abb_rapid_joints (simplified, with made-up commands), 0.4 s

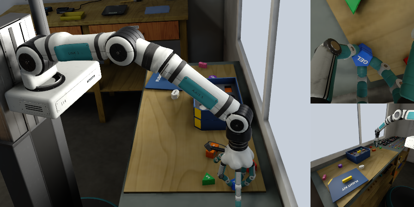R joints 0 73 52 0 55 -32, 765 3 838, 0 0 -100, 84 54 0, 24, tips 0 -21 146, 107 -35 134, 12 16 146, -12 16 146, -108 -35 134. Torso joints 761. Base. Camera 927 -915 1708, -37 78 -52, 92 38 -8
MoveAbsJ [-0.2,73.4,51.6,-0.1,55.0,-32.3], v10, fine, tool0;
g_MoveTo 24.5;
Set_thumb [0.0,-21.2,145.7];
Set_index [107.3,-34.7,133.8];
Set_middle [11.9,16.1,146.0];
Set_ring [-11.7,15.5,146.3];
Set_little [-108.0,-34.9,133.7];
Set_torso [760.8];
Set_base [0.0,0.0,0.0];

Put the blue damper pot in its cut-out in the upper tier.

MoveAbsJ [-1.6,66.8,57.9,-0.1,54.6,-33.2], v150, fine, tool0;
g_MoveTo 9.9;
Set_thumb [0.0,-8.4,139.0];
Set_index [98.5,-31.8,140.2];
Set_middle [5.5,6.9,140.1];
Set_ring [-4.1,6.1,140.6];
Set_little [-100.5,-32.5,139.7];
Set_base [0.0,0.1,0.0];
